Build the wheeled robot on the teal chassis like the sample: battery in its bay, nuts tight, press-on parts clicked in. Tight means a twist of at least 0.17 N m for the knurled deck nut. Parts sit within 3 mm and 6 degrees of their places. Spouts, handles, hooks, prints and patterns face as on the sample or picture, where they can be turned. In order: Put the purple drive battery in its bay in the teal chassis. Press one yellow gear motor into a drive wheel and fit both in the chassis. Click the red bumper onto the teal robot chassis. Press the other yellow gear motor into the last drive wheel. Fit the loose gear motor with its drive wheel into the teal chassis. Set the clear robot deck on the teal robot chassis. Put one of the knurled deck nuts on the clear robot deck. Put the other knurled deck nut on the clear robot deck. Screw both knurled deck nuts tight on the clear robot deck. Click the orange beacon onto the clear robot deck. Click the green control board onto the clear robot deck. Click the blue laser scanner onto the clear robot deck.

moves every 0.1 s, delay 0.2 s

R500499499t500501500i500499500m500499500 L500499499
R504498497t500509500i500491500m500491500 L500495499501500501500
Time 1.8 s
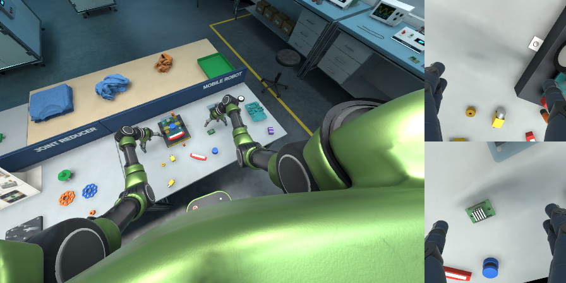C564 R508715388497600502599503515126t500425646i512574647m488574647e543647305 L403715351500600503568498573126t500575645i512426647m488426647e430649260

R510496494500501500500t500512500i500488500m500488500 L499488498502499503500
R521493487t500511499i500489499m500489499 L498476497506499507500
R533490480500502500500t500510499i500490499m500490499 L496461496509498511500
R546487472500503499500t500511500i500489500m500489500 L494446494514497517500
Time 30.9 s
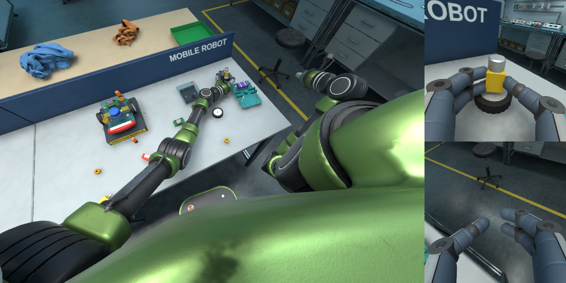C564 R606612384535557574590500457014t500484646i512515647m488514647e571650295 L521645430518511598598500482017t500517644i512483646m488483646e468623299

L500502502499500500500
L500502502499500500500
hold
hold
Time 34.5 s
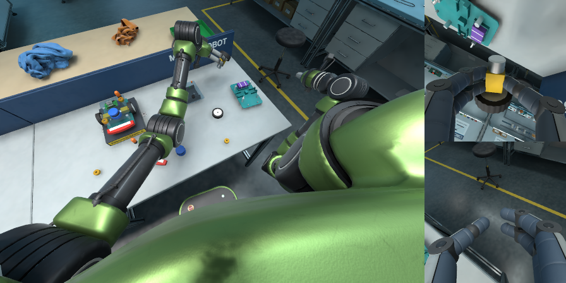C564 R606612383535557574590500457014t500484646i512515647m488514647e571649293 L509615414564574521445525579018t500517644i512482647m488482646e466603311

L493495480493519538500
L494496485492514529500
L496497489494510520500
L497498493496506511500
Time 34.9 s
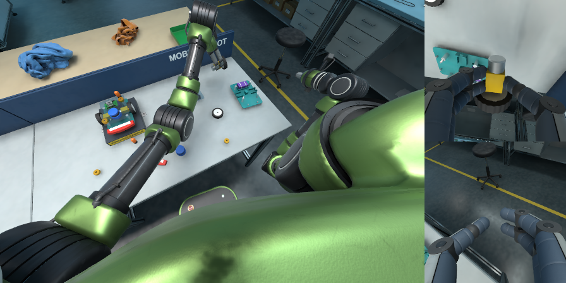C564 R606612383535557574590500457014t500484646i512515647m488514647e571649293 L506614408530595507457507590018t500517644i512482647m488482646e472595313

hold
hold
hold
hold
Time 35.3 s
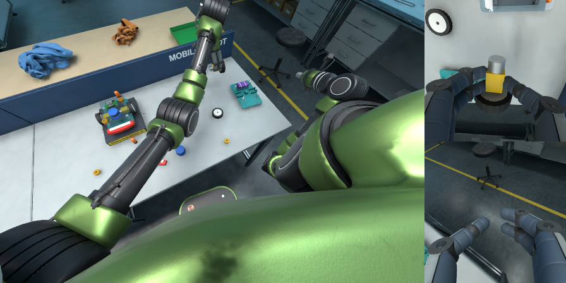C564 R606612383535557574590500457014t500484646i512515647m488514647e571649293 L504613405513599500464505593018t500517644i512482647m488482646e476590313

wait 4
B499499500
B496492500
L500499498 B491481500
B486468500
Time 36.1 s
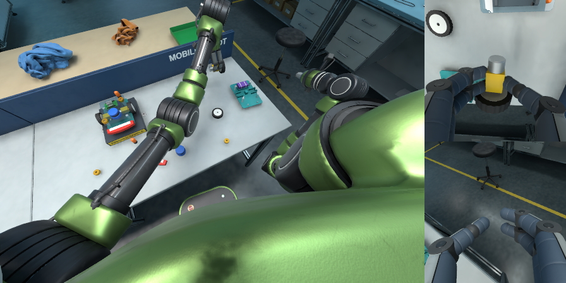C564 R606612383535557574590500457014t500484646i512515647m488514647e572649293 L504613405513599499464505593018t500517644i512482647m488482646e477590313

L505499498 B482458500
B478451500
B476448500
B475447500
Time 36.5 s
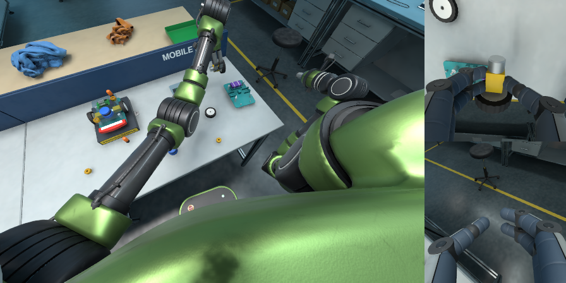C564 R606612382535557574590500457014t500484646i512515647m488514647e575649293 L505613405513599500464505593018t500517644i512482647m488482646e480590313

B477449500
B479453500
B482461500
B486471500
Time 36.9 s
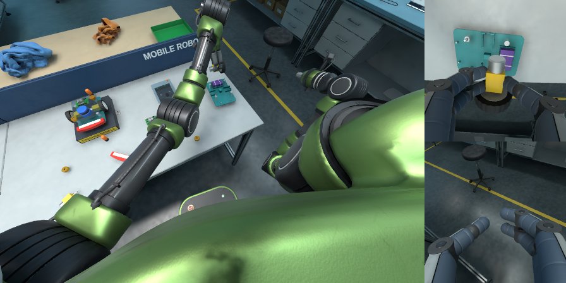C564 R605612383535557574590501457014t500484646i512515647m488514647e573649293 L504613405513599500464505593018t500517644i512482647m488482646e478590313

B492482500
hold
hold
hold
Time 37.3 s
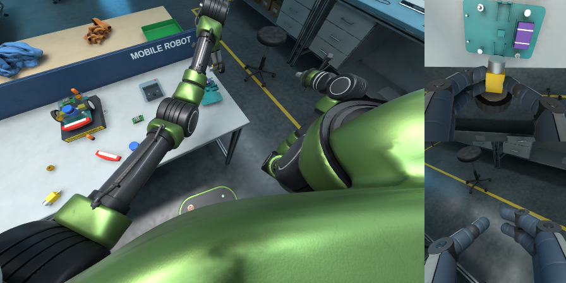C564 R604612383535557574590501457014t500484646i512515647m488514647e569649293 L503613405513599500464505593018t500517644i512482647m488482646e474590314

hold
hold
hold
hold
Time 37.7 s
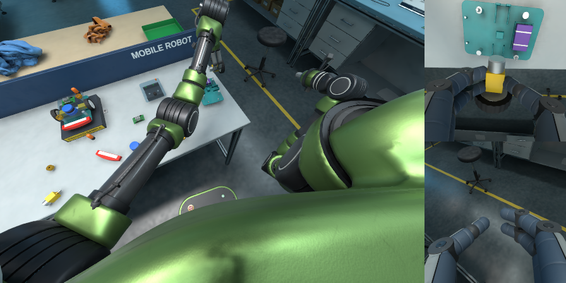C564 R606612383535557574590500457014t500484646i512515647m488514647e572649293 L504614405513599499464505593018t500517644i512482647m488482646e477590313

R498499499
hold
hold
hold
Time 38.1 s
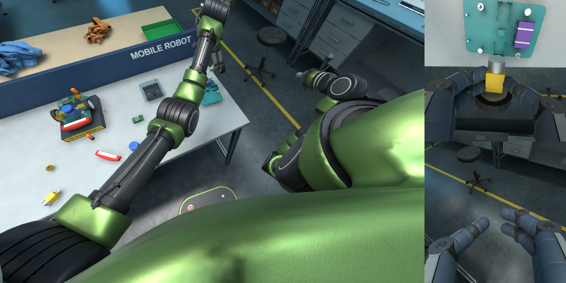C564 R606612383535557574590500457014t500484646i512515647m488514647e571649293 L504614405513599499464505593018t500517644i512482647m488482646e476590313

hold
L500504498
L499511499
L500522499
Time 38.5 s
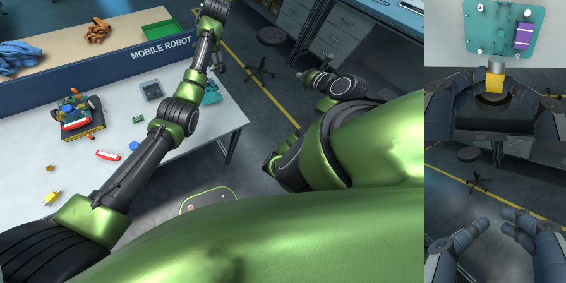C564 R606612383535557574590500457014t500484646i512515647m488514647e571649293 L504614405513599499464505593018t500517644i512482647m488482646e476590313

L500531499
L501539499
L501544499
L501542499
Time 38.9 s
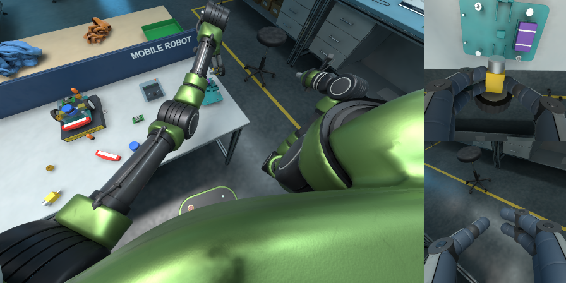C564 R606612383535557574590500457014t500484646i512515647m488514647e571649293 L505621405513599499464505593018t500517644i512482647m488482646e476594312

L500536498
L500526498
L500517498
L500509498
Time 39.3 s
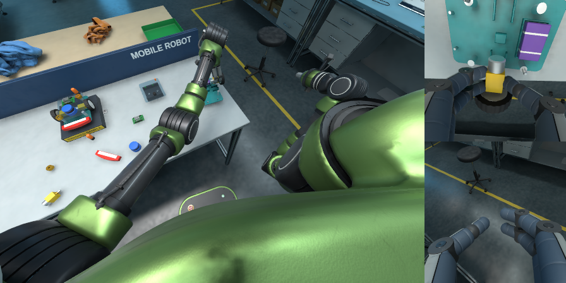C564 R606612383535557574590500457014t500484646i512515647m488514647e571649293 L505634405513599499464505593018t500517644i512482647m488482646e475599310

hold
L499500499
hold
hold
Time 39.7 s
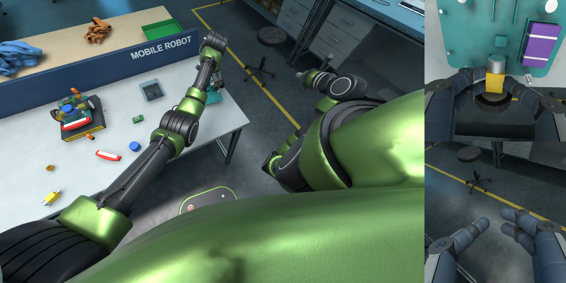C564 R606612383535557574590500457014t500484646i512515647m488514647e571649293 L505638405513599499464505593018t500517644i512482647m488482646e475600309

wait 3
L499499498
L498500498
L496502498
L495503498501500499500
L495504498
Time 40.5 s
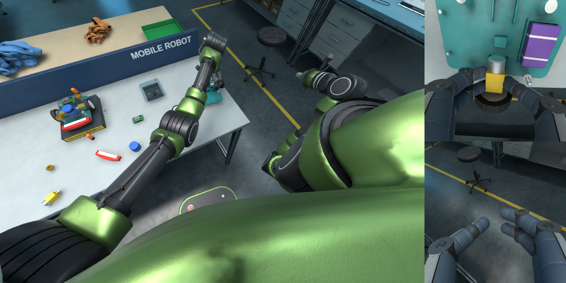C564 R606612383535557574590500457014t500484646i512515647m488514647e571649293 L505638405513599499464505593018t500517644i512482647m488482646e475600309

L496504498
L497505498
L498505498500500499500
L499506498
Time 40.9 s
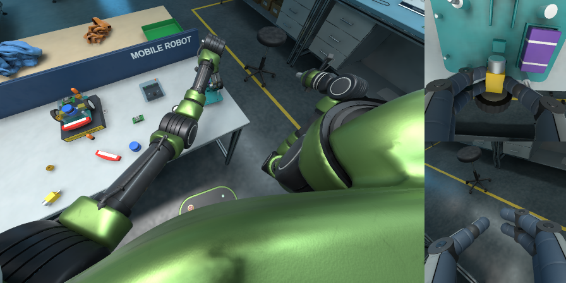C564 R606612383535557574590500457014t500484646i512515647m488514647e571649293 L504640405514599500464505593018t500517644i512482647m488482646e474602309

L499506498
L499506499
L499506499
L499505499
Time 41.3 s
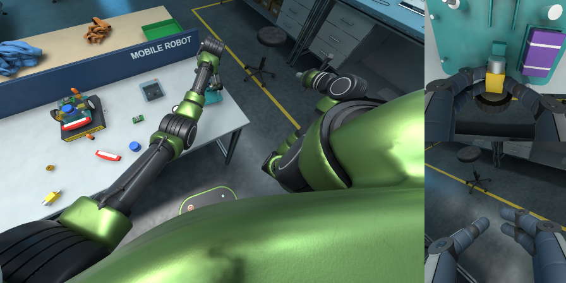C564 R606612383535557574590500457014t500484646i512515647m488514647e571649293 L503642405514599500464505593018t500517644i512482647m488482646e474603308

L499505498
hold
L499502498
hold
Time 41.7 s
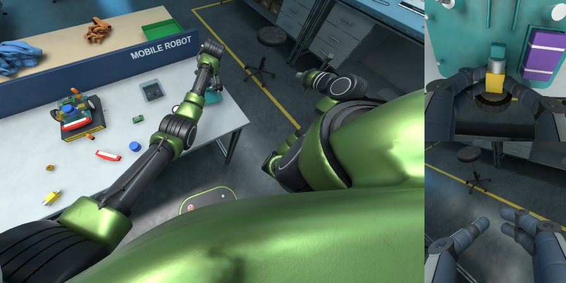C564 R606612383535557574590500457014t500484646i512515647m488514647e571649293 L503644405514599500464505593018t500517644i512482647m488482646e473604308

hold
hold
Lt500491497i500508497m500508497
L500500498t500501500i500501500m500501500
L500499498t500502500i500499500m500499500
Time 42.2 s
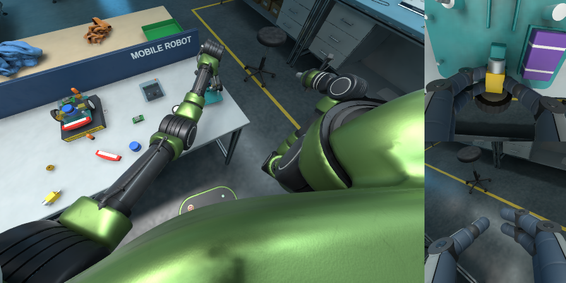C564 R606612383535557574590500457014t500484646i512515647m488514647e571649293 L503644405514599500464505593018t500517644i512482647m488482646e473604308

L500498498t500503500i500497500m500498500
L500496498t500503500i500496500m500496500
L500491499t500508500i500492500m500492500
L499484499t500519501i500485500m500485500
L499475499
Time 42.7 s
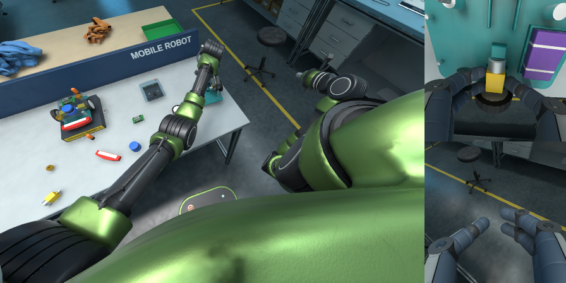C564 R606612383535557574590500457014t500484646i512515647m488514647e571649293 L503643405514599500464505593026t500521645i512478647m488478647e473604308

L499465499t500515500
L499456499t500507500
L500453499
L499456498t500497500
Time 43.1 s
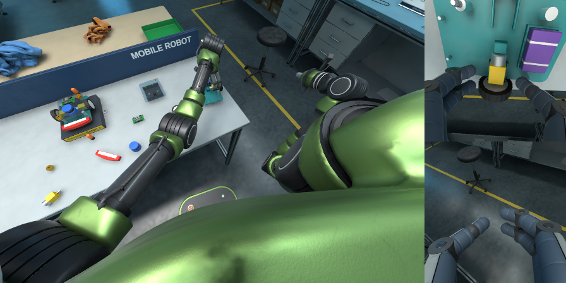C564 R606612383535557574590500457014t500484646i512515647m488514647e571649293 L503636405514599500464505593058t500540645i512465647m488465647e474601310

L500463498t500496500
L499472498
L499482498
hold
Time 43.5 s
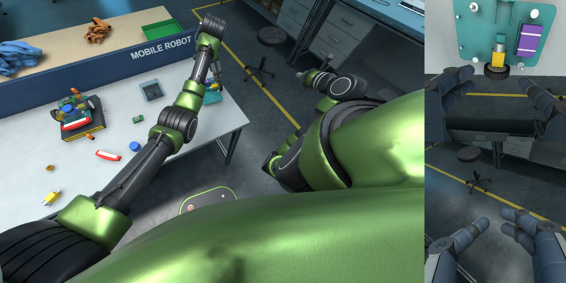C564 R606612383535557574590500457014t500484646i512515647m488514647e571649293 L503623405514599500464505593057t500538645i512464647m488464647e475595312

hold
hold
hold
hold
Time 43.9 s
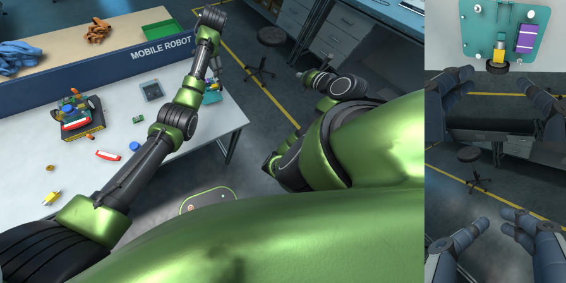C564 R606612383535557574590500457014t500484646i512515647m488514647e571649293 L503619405514599500464505593056t500538645i512464647m488464647e475594312

R499495499e500496501 L500496499e501495501
R499490499e500491501 L500490499e501489501
R499482499e500483501 L500482499e500481501
R499474498e501477501 L499474498e500475501
R499467498e503472504 L499467498e501470501
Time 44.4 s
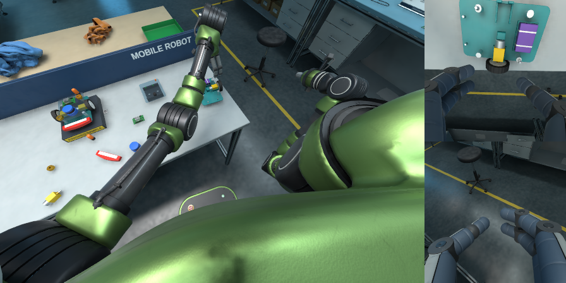C564 R606612383535557574590500457014t500484646i512515647m488514647e571649293 L504619405514599500464505593056t500538645i512464647m488464647e475594312

R500467498e502471503 L499467498e500469501
R500468498e502471503 L499468499e500469501
R500471499e500472501 L499472499e500471501
R499471499e500472501 L499472499e500471500
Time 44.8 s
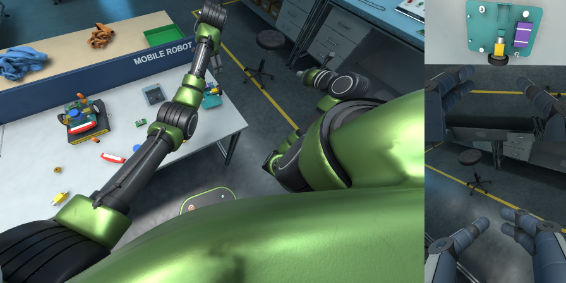C564 R606610383535557574590500457014t500484646i512515647m488514647e572649294 L503618405514599500464505593056t500538645i512464647m488464647e475593312

R499471499e500472500 L499472498e500471500
R499471499e500472500 L499471498e500470500
R499471498e500472500 L499471498e501470500
R499471498e500472500 L500471498e501470500
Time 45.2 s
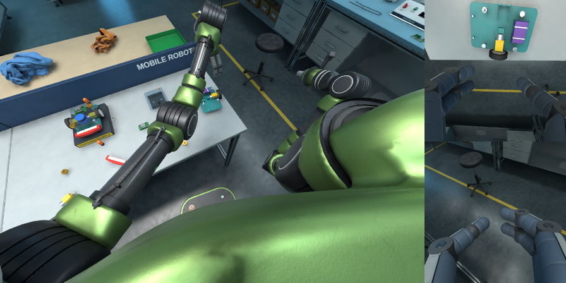C564 R605610383535557574590500457014t500484646i512515647m488514647e572649294 L503618405514599500464505593056t500538645i512464647m488464647e475593312

R499472498e499472500 L500472498e500471500
R500472499e499472500 L500472498e500471500
R500472499e500472500 L499472498e500471500
R500471499e500472501 L499471498e500470501
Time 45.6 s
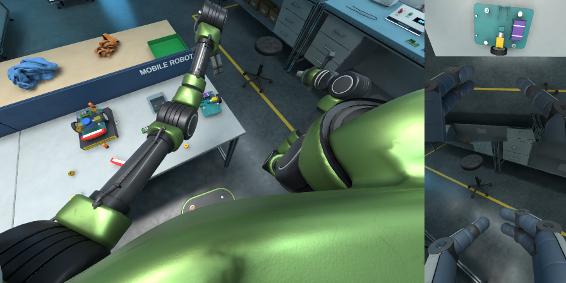C564 R605610383535557574590500457014t500484646i512515647m488514647e572649294 L503618405514599500464505593056t500538645i512464647m488464647e475593312

R499473498e499473499 L499473499e500471500
R499477498e497474496 L499477499e500473500
R499485498e496482496 L499485498e500481500
hold
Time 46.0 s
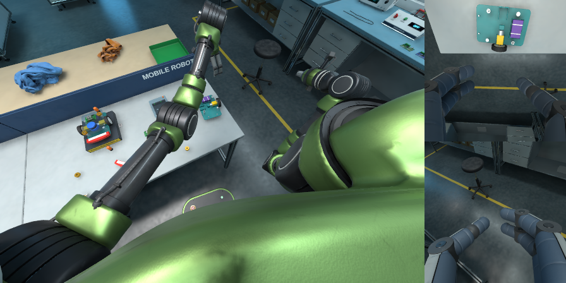C564 R606611383535557574590500457014t500484646i512515647m488514647e571649294 L503618405514599500464505593056t500538645i512464647m488464647e475594312

L499497498
hold
hold
hold
L499498498501500500500
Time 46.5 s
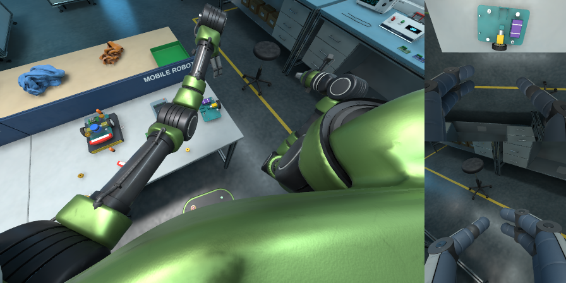C564 R606612383535557574590500457014t500484646i512515647m488514647e571649293 L503620405514599500464505593056t500538645i512464647m488464647e475594312

L496499495503497497500
L492501492506494493500
L485505487510488486500
L478509481513482479500
L470513474514475471500
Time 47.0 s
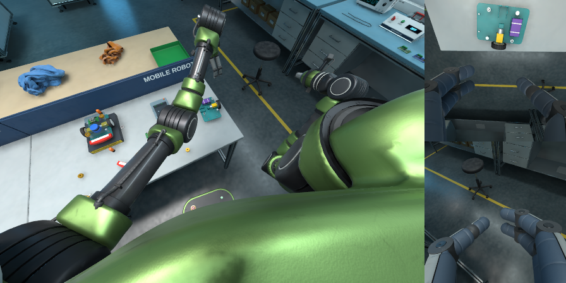C564 R605612383535557574590500457014t500484646i512515647m488514647e570649293 L502620404518598505461503592056t500538645i512464647m488464647e472602309

L464516468514469465500
L459518464511465461500
L456519461507463459500
L455520460503462458500
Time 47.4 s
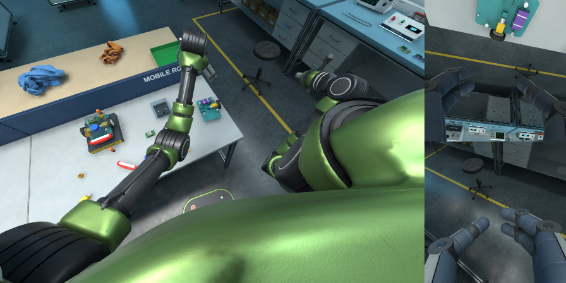C564 R606612383535557574590500457014t500484646i512515647m488514647e571649293 L494624397543586528438506578056t500538645i512464647m488464647e462626295

L455520460500461457500
L455521459498461457500
L455521459496461457500
L455522459494460458500
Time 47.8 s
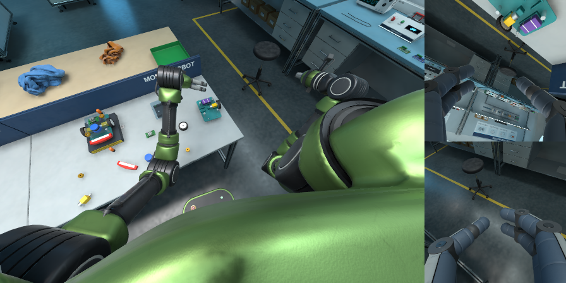C564 R606612383535557574590500457014t500484646i512515647m488514647e571649293 L481630386560560554420536548056t500538645i512464647m488464647e451643275

L455521459493460458500
L455521460492459459500
L455521460492459459500
L456521460491459460500
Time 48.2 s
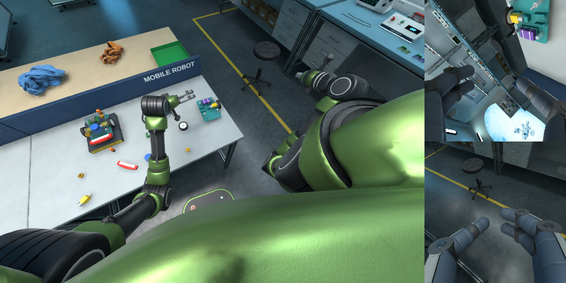C564 R606612383535557574590500457014t500484646i512515647m488514647e571649293 L467637374553536577433574512056t500538645i512464647m488464647e446652255

L456521459490459461500
L456521460490458461500
L456521460490457462500
L456521461490457462500
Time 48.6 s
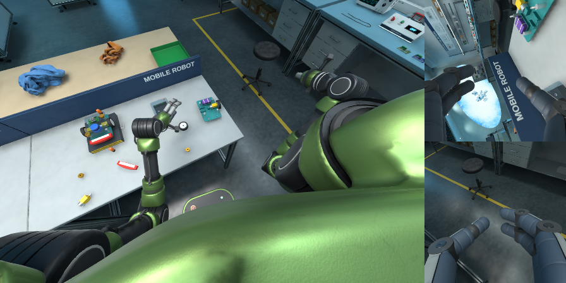C564 R606612383535557574590500457014t500484646i512515647m488514647e571649293 L452643362528526592473595481056t500538645i512464647m488464647e445656237

L457520461490456463500
L457519462490456463500
L457519462489455464500
L457519463490455465500
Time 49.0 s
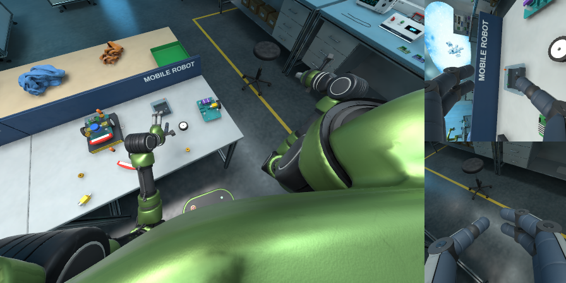C564 R606612383535557574590500457014t500484646i512515647m488514647e571649294 L438650350494532595526592471056t500538645i512464647m488464647e446656225

L457519463490454465500
L458518464491454466500
L458518465491453466500
L458517466491453466500
